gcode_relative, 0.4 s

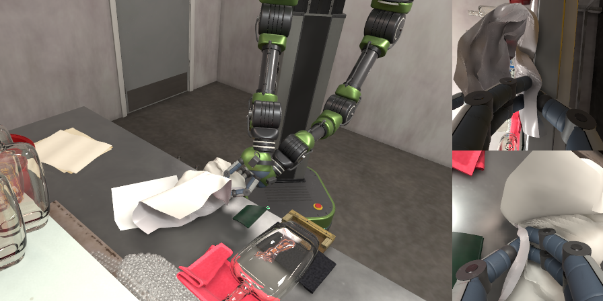R 677 -450 824, 26 -69 -68, -52 -69 50, 0, tips 0 -7 146, 12 4 148, -12 3 146. L 577 -410 764, 42 -91 -1, 0 1 -100, 0, tips 0 5 146, 12 -4 148, -12 -5 147. Camera 1350 -570 1403, -83 13 -55, 11 99 7

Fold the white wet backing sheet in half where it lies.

T1 G91 G1 X-11.2 Y-2.8 Z-15.0 A-1.2 B2.1 C-4.5 S0.0
